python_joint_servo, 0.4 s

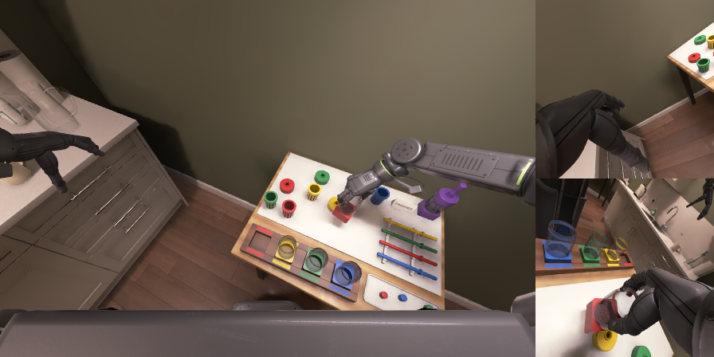R joints 82 61 -113 92 128 -54 -94, 433 -263 999, 0 -1 -100, -21 98 -1, 47, tips 12 11 105, 21 70 105, 6 71 105, -9 35 48, -18 34 43. L joints -51 73 65 128 84 -71 9, 386 391 1218, 0 0 -100, -97 26 0, 81, tips 13 10 103, 18 -89 104, 3 -90 105, -11 -90 102, -24 -88 86. Torso joints 901. Base. Head 0 55. Camera 125 0 1560, 57 0 -82, 0 -100 0
right.servo_j([1.428, 1.070, -1.975, 1.604, 2.231, -0.946, -1.640])
right.gripper.move(0.047)
right.move_thumb(0.012, 0.011, 0.105)
right.move_index(0.021, 0.070, 0.105)
right.move_middle(0.006, 0.071, 0.105)
right.move_ring(-0.009, 0.035, 0.048)
right.move_little(-0.018, 0.034, 0.043)
left.servo_j([-0.886, 1.272, 1.142, 2.237, 1.469, -1.233, 0.149])
left.gripper.move(0.081)
left.move_thumb(0.013, 0.010, 0.103)
left.move_index(0.018, -0.089, 0.104)
left.move_middle(0.003, -0.090, 0.105)
left.move_ring(-0.011, -0.090, 0.102)
left.move_little(-0.024, -0.088, 0.086)
torso.move(0.901)
base.move(0.000, 0.000, 0.000)
head.move(0.000, 0.960)

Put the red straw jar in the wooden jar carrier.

right.servo_j([1.540, 0.951, -1.996, 1.887, 2.098, -0.854, -1.323])
right.gripper.move(0.032)
right.move_thumb(0.016, 0.049, 0.092)
right.move_index(0.018, 0.050, 0.102)
right.move_middle(0.005, 0.052, 0.100)
right.move_ring(-0.009, 0.035, 0.047)
right.move_little(-0.018, 0.035, 0.043)
left.servo_j([-0.886, 1.271, 1.141, 2.237, 1.469, -1.232, 0.148])
